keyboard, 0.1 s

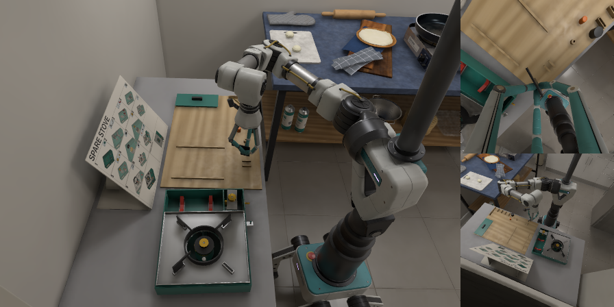R 82 812 735, 1 100 4, 97 -2 22, 0, tips 0 -6 198, 8 4 199, -4 1 198. Base. Camera 963, 3 75 66, 100 -4 0

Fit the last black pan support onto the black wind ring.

> a3 r1 s25 e2 z7
